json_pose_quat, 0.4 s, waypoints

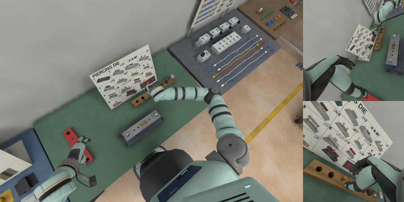R 528 -209 981, 0 0 -100, 96 -29 -1, 28, tips 12 19 105, 20 59 105, 5 60 106. L 381 222 1230, 0 0 -100, -87 50 0, 67, tips 13 0 104, 20 -79 105, 5 -79 105. Base. Camera 244 64 1844, 24 -27 -93, -60 -80 8
{"right": {"position": [0.528, -0.209, 0.981], "rotation": [0.003, -0.803, -0.595, 0.000], "gripper": 0.028, "thumb": [0.012, 0.019, 0.105], "index": [0.020, 0.059, 0.105], "middle": [0.005, 0.060, 0.106]}, "left": {"position": [0.381, 0.222, 1.230], "rotation": [0.001, -0.500, 0.866, 0.001], "gripper": 0.067, "thumb": [0.013, 0.000, 0.104], "index": [0.020, -0.079, 0.105], "middle": [0.005, -0.079, 0.105]}, "base": [0.000, 0.000, 0.000]}

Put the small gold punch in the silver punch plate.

{"right": {"position": [0.552, -0.234, 0.947], "rotation": [0.000, -0.817, -0.577, 0.000]}, "left": {"thumb": [0.013, 0.001, 0.104], "index": [0.020, -0.080, 0.105]}}
